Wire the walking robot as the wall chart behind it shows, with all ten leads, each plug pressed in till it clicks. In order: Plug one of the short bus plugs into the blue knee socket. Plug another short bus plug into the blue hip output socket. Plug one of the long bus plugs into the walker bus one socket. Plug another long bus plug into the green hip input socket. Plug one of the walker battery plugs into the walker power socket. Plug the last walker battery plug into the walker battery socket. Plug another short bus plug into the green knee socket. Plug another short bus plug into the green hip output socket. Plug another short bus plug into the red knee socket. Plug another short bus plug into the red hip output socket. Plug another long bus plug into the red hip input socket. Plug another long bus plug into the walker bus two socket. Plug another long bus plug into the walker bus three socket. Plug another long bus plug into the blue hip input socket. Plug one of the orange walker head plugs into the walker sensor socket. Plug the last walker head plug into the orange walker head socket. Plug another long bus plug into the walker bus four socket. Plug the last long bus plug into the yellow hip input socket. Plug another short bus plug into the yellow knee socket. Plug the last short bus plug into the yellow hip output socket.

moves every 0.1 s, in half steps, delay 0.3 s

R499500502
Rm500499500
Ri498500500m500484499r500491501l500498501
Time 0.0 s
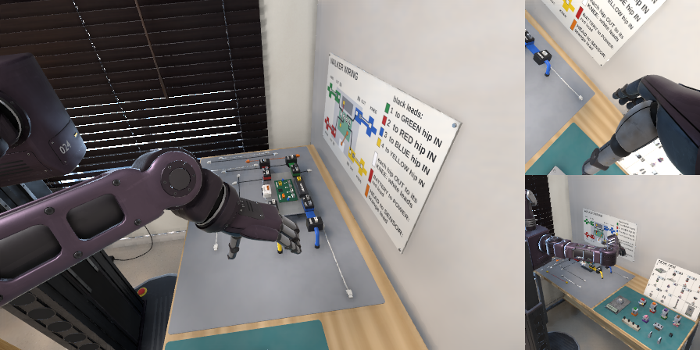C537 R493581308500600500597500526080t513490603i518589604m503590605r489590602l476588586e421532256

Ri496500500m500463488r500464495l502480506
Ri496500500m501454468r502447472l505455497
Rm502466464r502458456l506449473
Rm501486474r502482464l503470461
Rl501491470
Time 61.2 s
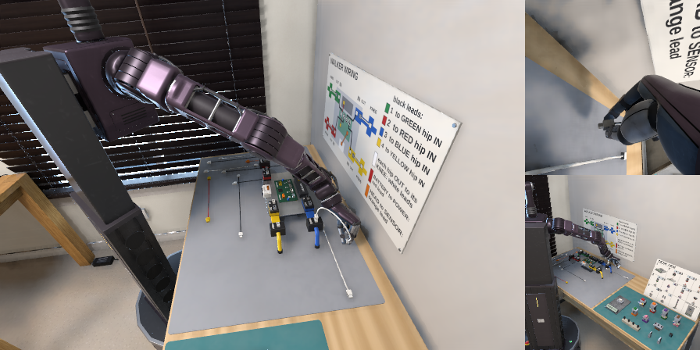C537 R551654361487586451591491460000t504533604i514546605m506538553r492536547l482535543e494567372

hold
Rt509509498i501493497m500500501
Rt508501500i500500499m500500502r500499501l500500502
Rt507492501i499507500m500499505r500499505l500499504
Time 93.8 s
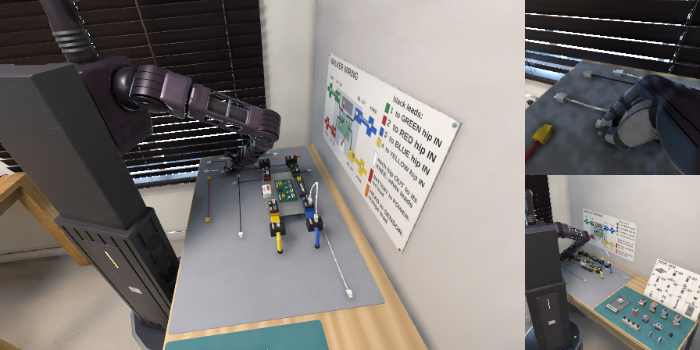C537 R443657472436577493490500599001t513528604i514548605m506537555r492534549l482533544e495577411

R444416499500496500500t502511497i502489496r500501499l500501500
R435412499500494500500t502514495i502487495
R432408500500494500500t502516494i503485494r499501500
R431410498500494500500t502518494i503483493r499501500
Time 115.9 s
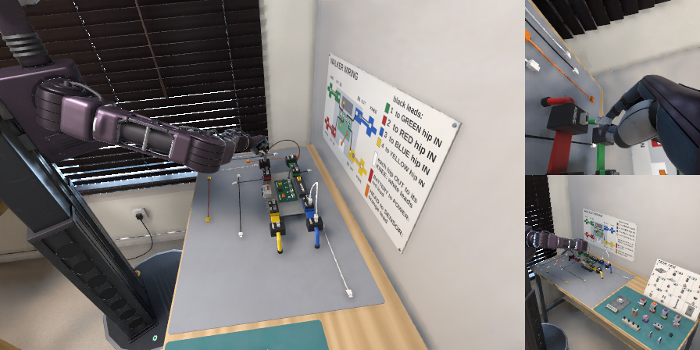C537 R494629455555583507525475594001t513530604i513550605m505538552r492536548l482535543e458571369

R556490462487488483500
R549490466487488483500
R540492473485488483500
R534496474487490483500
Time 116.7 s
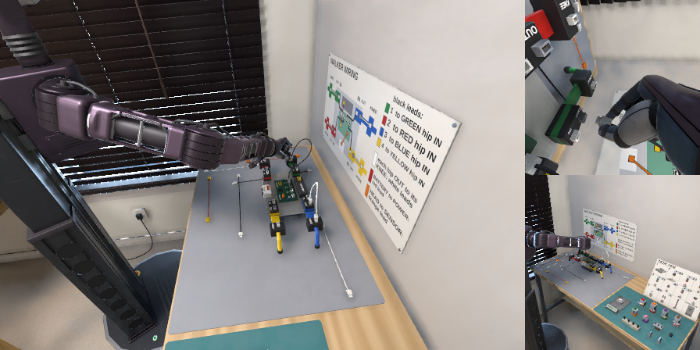C537 R518625440573569506502489599001t513530604i513550605m505538552r492536548l482535543e460564362

R503518497
R500510500499500498500
R498502501
R496498501
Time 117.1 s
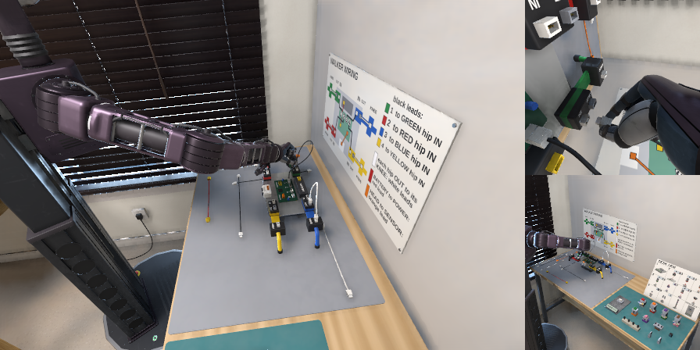C537 R521629438575565506498493600001t512530604i513550605m505538552r492536547l482535543e459567363

hold
hold
R498500501496496499500
R498502499493492496500
R498504501493490496500
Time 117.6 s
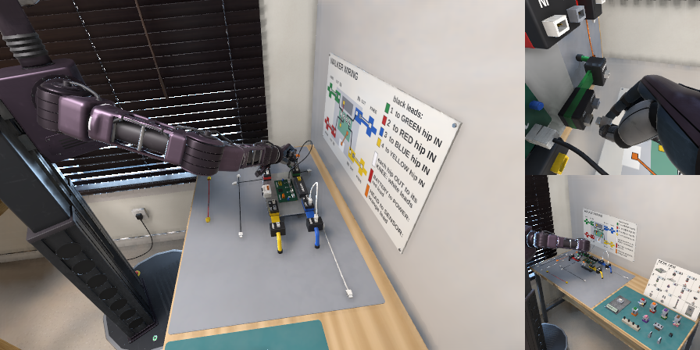C537 R521630438576565506498493600001t512530604i513550605m505538552r492536547l482535543e459568363

R498506499495492495500
hold
hold
hold
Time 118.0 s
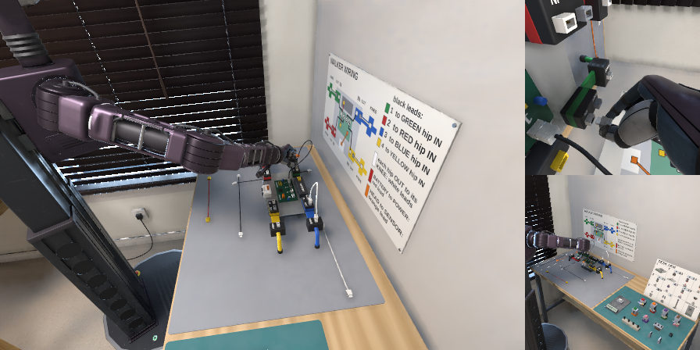C537 R521630437577564507494497600001t512530604i513550605m505538552r492536547l482535543e459567363

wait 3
R498498499
hold
hold
R496498501
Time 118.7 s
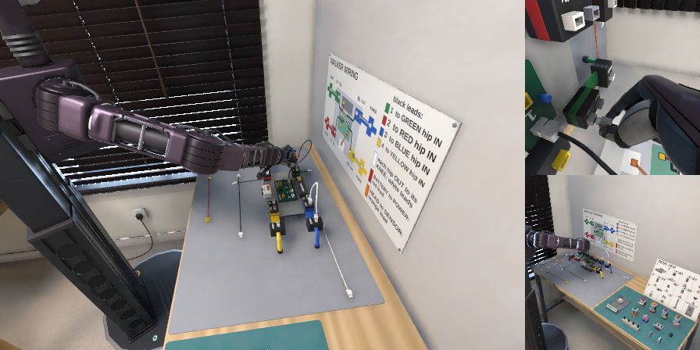C537 R521631437577563508492498600001t512530604i513550605m505538552r492536547l482535543e459568363

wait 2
R499500502
R499502502502500501500
R497506503506502500500
R498508501515506500500
R496508501521508501500
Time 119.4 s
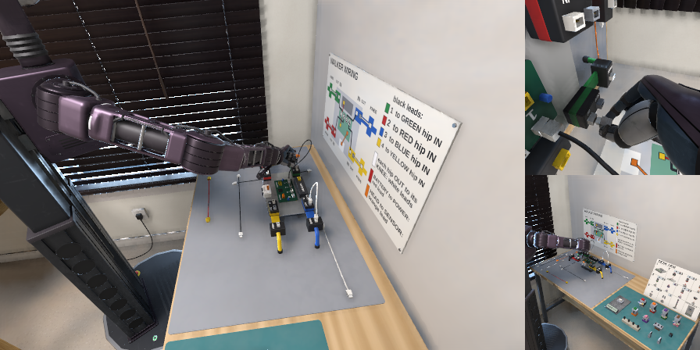C537 R521631437577563508492498600001t512530604i513550605m505538552r492536547l482535543e459568363

R498508499519508501500
Rt505518493
hold
hold
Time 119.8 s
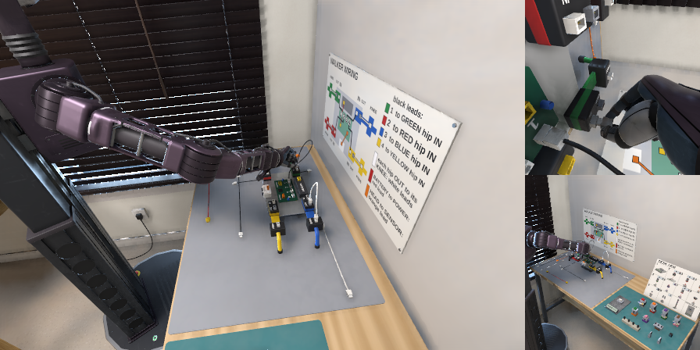C537 R521632438577563511496487599001t509531604i513550605m505538552r492536547l482535543e455576361

hold
Rt507518493
R498506501502500501500
R496508501507502502500
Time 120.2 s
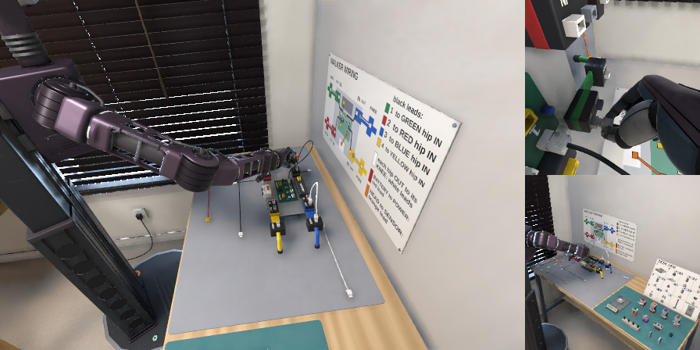C537 R521632438577562512497484599001t509531604i513550605m505538552r492536547l482535543e454577361

R498508501511506501500
hold
R498508501502502501500
R498508501
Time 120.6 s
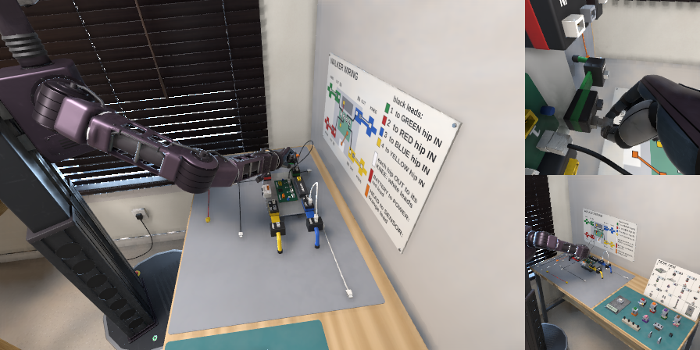C537 R521632438577562513498482598001t510531604i513550605m505538552r492536547l482535543e453579361

hold
Rt509518493
R497504503492496500500
R497498503481492499500
R499494502475488498500
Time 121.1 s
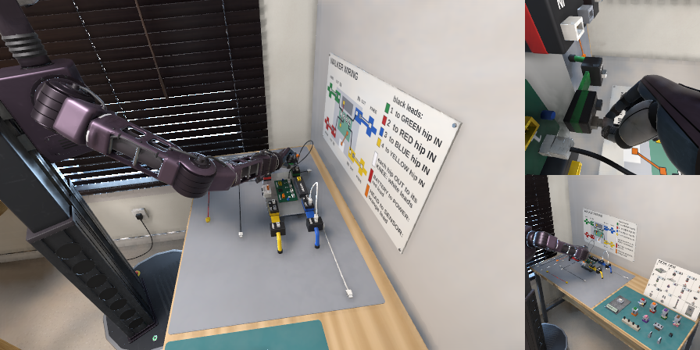C537 R521632438577562514500479598001t509531604i513550605m505538552r492536547l482535543e452581360

R499492502473488499500
R498492501479492499500
hold
Rt501519493
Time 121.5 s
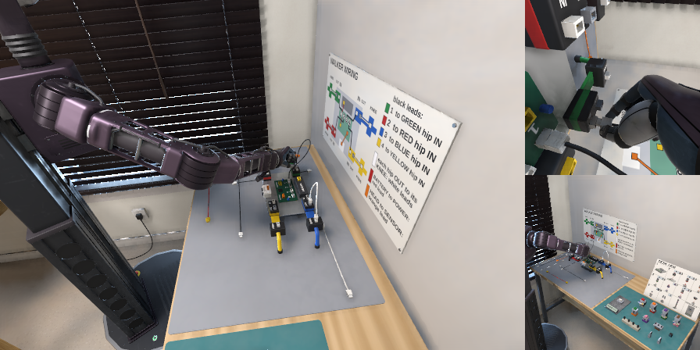C537 R521632438577563510494491599001t513530604i513550605m505538552r492536547l482535543e458571362

hold
Rt498519493
hold
R498498501498498499500
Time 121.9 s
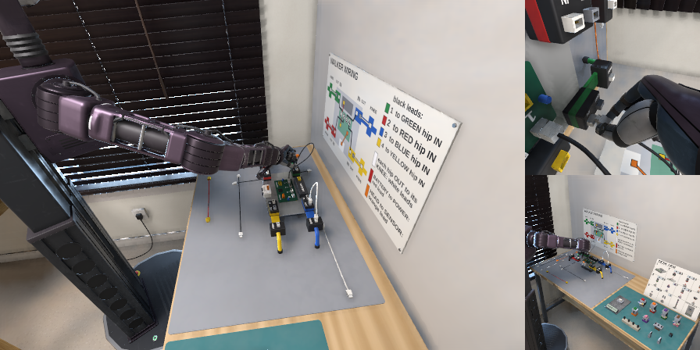C537 R521631437577563508492498600001t517530604i513550605m505538552r492536547l482535543e459568363

R498498501495494495500
R498498501489490490500
R501496502486488487500
R501496502484488488500
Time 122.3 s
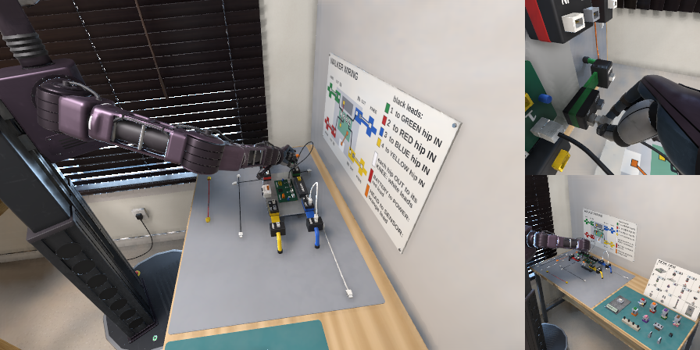C537 R521631437577563508491498600001t515530605i513550605m505538552r492536547l482535543e459567363

R498498501484486488500
R498498501486488487500
R498500501489490490500t499519492i504480491
R498500501492494494500
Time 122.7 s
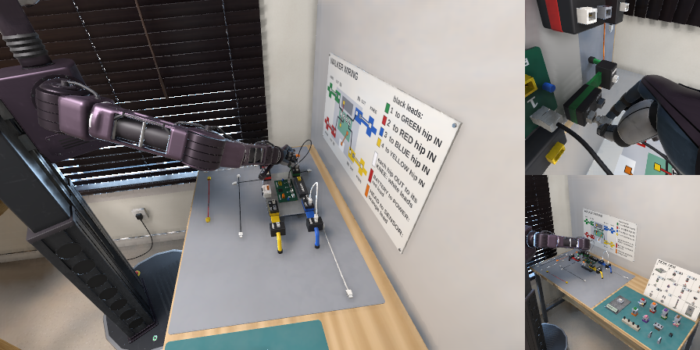C537 R521630438582557509483509598001t515530605i513550605m505538552r492536547l482535543e460565365

hold
hold
hold
hold
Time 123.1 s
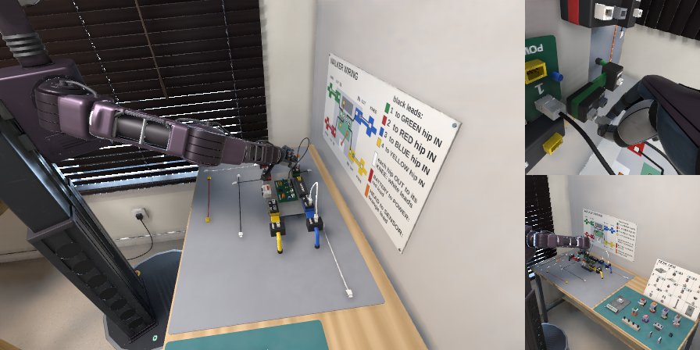C537 R522631438585552510478518596001t513530604i513550605m505538552r492536547l482535543e461564365

R499498502505506503500e501500502
R497498503512514505500
R497498503516520506500
R496498501519522507500
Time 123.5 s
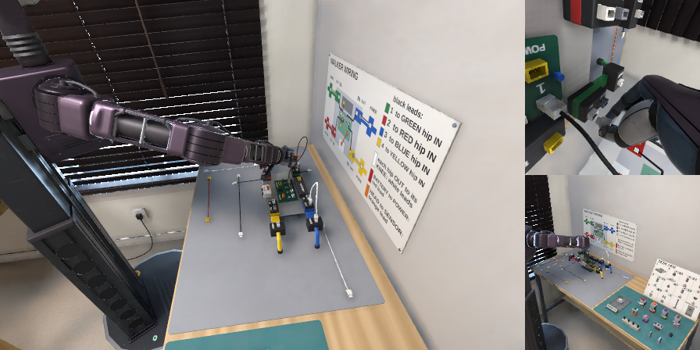C537 R522631438584553510478518596001t512530604i513550605m505538552r492536547l482535543e461564365

R498498501516520506500
R498498499514516505500
R496500501
hold
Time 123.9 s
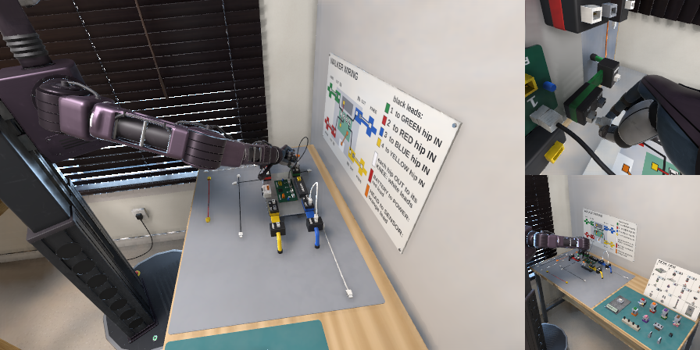C537 R521631438583556505491506599001t512530604i513550605m505538552r492536547l482535543e459567365

R498498501
hold
hold
R498500501502502499500
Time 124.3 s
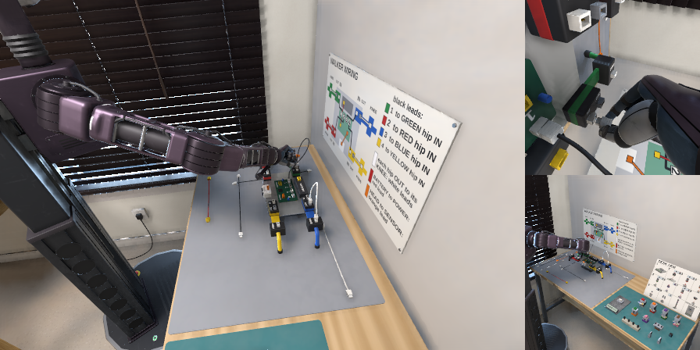C537 R521631438582557503496501600001t512530604i513550605m505538552r492536547l482535543e459569364

R498502501504502501500
R496504501509502502500
R496506501511502501500
R498508501516504500500
R498506501518506499500
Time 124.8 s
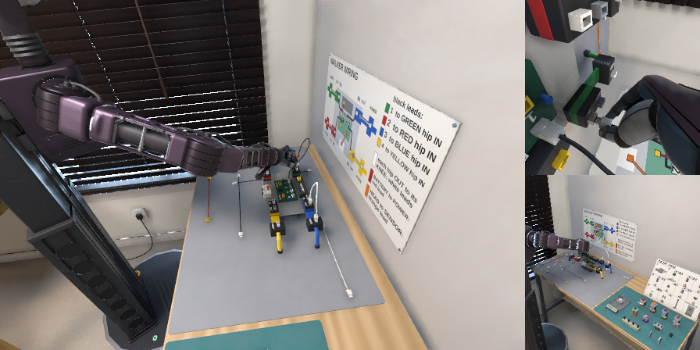C537 R521631438582558503497499600001t512530604i513550605m505538552r492536547l482535543e459570364

R498504499515506500500t505519493
hold
hold
hold
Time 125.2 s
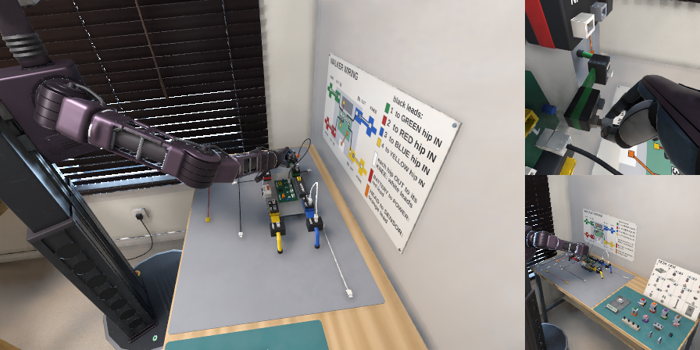C537 R521632438582557507500488599001t509530604i513550605m505538552r492536547l482535543e455576362

hold
R498506501508502500500t507519493
R499510502521506501500
R498514501529510500500e457564501
R498516501527510501500e452566507
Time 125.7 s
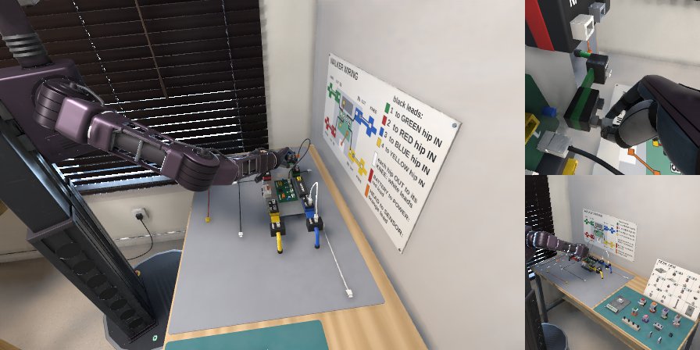C537 R521632438582557508501486599001t510530604i513550605m505538552r492536547l482535543e454578362

R498516499519508501500
Rt509520492
hold
hold
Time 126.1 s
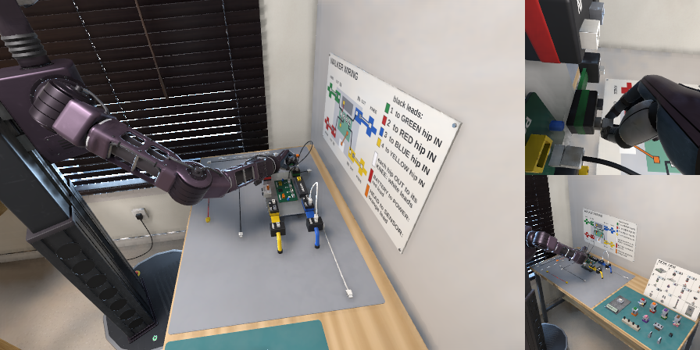C537 R521634438582556513507468595001t509530604i513549605m505538552r492536547l482535543e448588362

R498502501
R499498502t508514495i503484494
Rt503505499i501494498
Rt499499500i499501500
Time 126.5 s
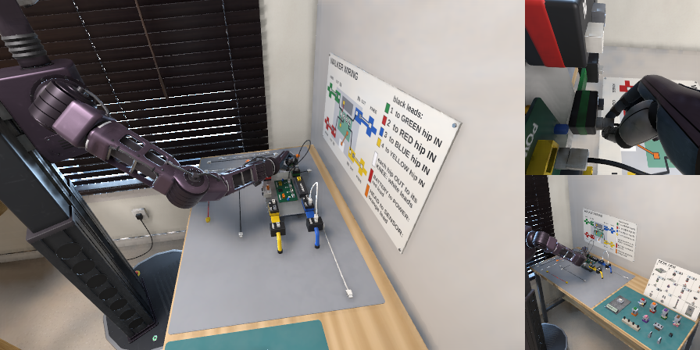C537 R521634438582555513508466594000t509531604i513550605m505538552r492536547l482535543e445591362

Rt499497500i499503500
Rt500496500i500503500
R500498500
Rt501497500
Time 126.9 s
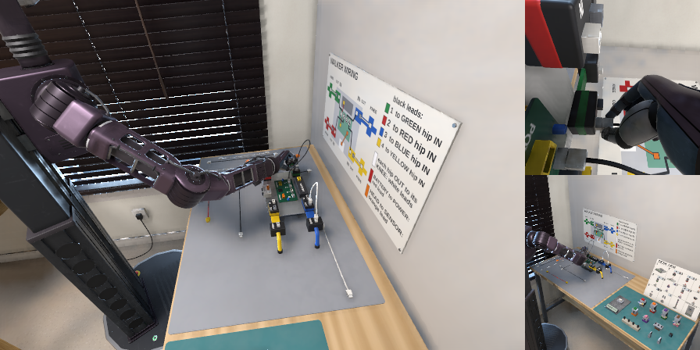C537 R521634438582556513508467594003t508529604i513552605m505538552r492536547l482535543e446590361

Rt502498500m500499504r500499504l500500502
Rt503498500m500499505r500499503l500498504
Rl501497504
Rt502499500m500498504r500498503l501498504
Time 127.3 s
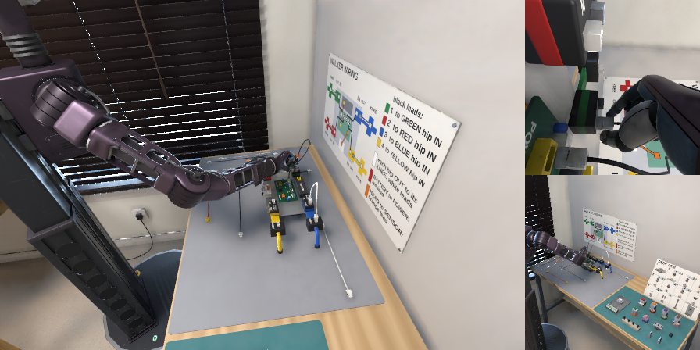C537 R521634438582556513508467594008t509525604i513554605m505538552r492536548l482535543e446590361

Rm500499504r500498503l500499503
Rm500499503
Rr500500502l500500501
R494496502m500501501
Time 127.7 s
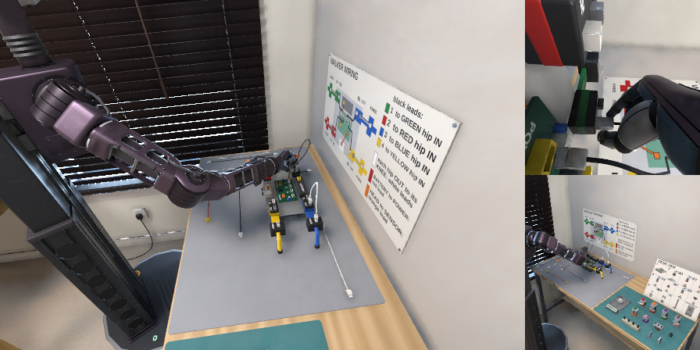C537 R521634438582556513508467594008t512524604i513554605m505535559r492533553l482533549e446590361

R490492501m500501501
R479484499502500501500m500501501r500501501
R466478497503502503500m500501501
R447476494506504509500t501497500i500503500m500501501
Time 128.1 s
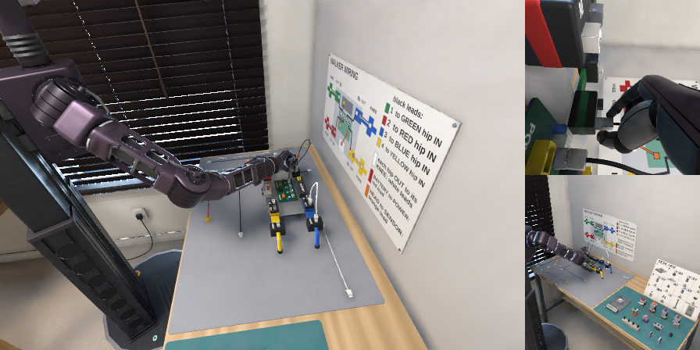C537 R521633438582556513508467594009t512523604i513554605m505535561r492533554l482532550e446590361

R425476491510508516500
R409478491514510523500i499503500
R398480492518512528500e491486453
R394482491521514532500e487492458
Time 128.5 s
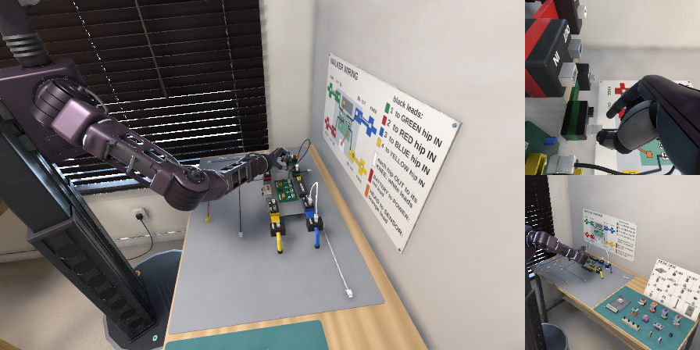C537 R513630437580559513511464592011t512522604i513556605m505537562r492534555l482533550e447586355

R394484491521516532500e482498463
R400488491521516532500e480506470
R411496493522514529500e477512477
R422506496523514531500
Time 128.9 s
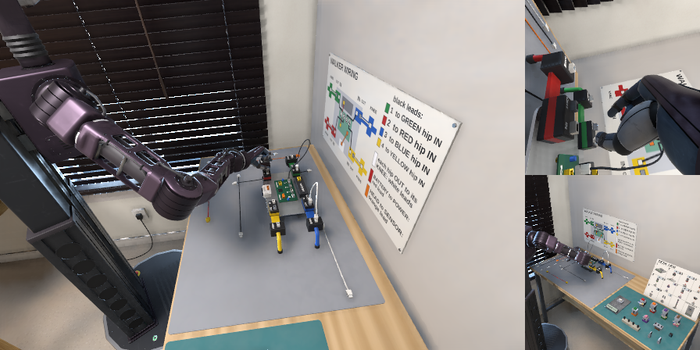C537 R492626434568572515528456586014t513521604i512558605m505537562r492534555l482533550e446583345

R435518499521516532500
R444526500521516532500
R450530499520516530500
R452532498520514530500
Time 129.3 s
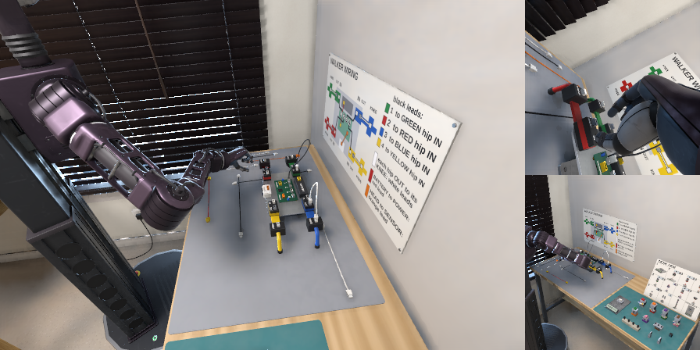C537 R473627433551584521549452573014t513521604i512558605m505537562r492534555l482533550e440587340

R450532499520514530500
R450534499521514532500
R450532499523516531500
R450534499520516530500e469520494
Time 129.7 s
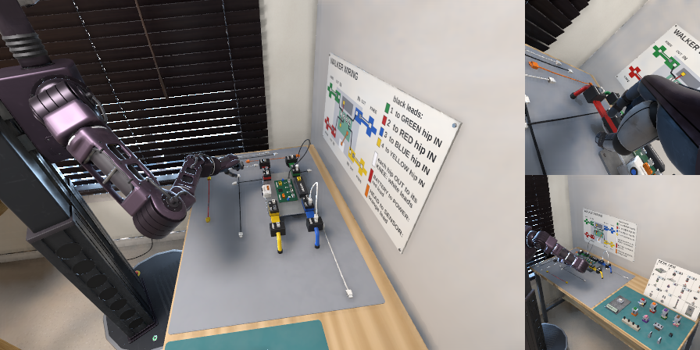C537 R464633433537589528564454562014t513521604i512558605m505537562r492534555l482533550e436591339

R451532501520516530500
R453530509520514530500
R451526517520514530500
R450522528520514530500
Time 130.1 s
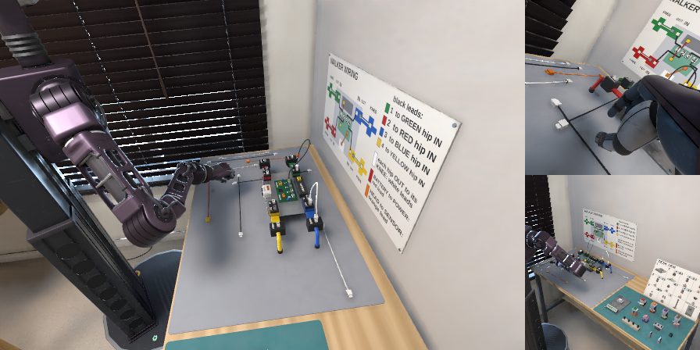C537 R452640433519590540581463546014t513521604i512558605m505537562r492534555l482533550e427596338

R450518536521514532500
R449516541521514532500
R449516541521516532500e462532527
R451518542520516530500e460530529
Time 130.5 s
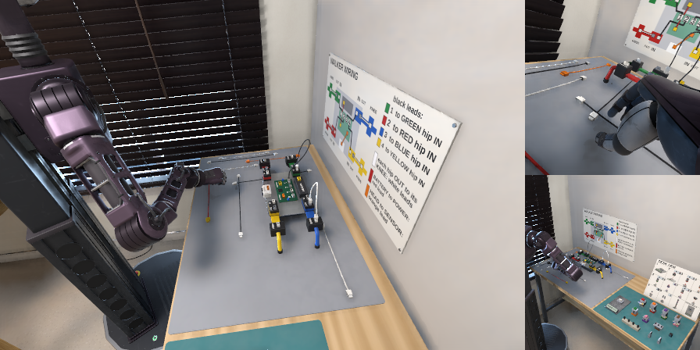C537 R442645438504585552591476533014t513521604i512558605m505537562r492534555l482533550e419603340

R453520542520514528500e458528530
R459522540516512523500
R467524538513508517500
R479524530507504511500
